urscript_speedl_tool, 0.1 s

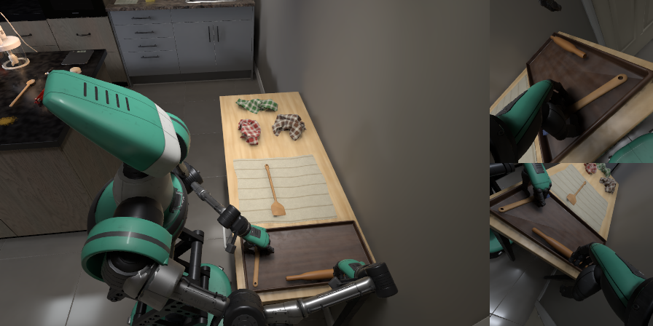R 294 883 362, 1 99 -17, -11 17 98, 52, tips 15 14 124, 21 81 126, 4 80 125, -12 81 122, -28 83 109. L 49 1000 535, -1 100 -1, -100 -1 10, 15, tips 18 -25 106, 18 -67 108, 7 -44 74, -10 -40 66, -22 -39 59. Base. Camera 1863, 0 70 71, 100 0 0

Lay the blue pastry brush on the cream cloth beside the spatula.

speedl(in_tool([0.000, 0.000, 0.000, 0.00, 0.00, 0.00]), a=5) # right
rq_move(118) # right
set_thumb([0.000, 0.000, 0.000]) # right
set_index([0.000, 0.000, 0.000]) # right
set_middle([0.000, 0.000, 0.000]) # right
set_ring([0.000, 0.000, 0.000]) # right
set_little([0.000, 0.000, 0.000]) # right
speedl(in_tool([0.000, 0.000, 0.000, 0.00, 0.00, 0.00]), a=5) # left
rq_move(225) # left
set_thumb([-0.002, -0.010, 0.000]) # left
set_index([0.012, 0.015, 0.000]) # left
set_middle([0.000, 0.000, 0.000]) # left
set_ring([0.000, 0.000, 0.000]) # left
set_little([0.000, 0.000, 0.000]) # left
set_base([0.000, 0.000, 0.00])
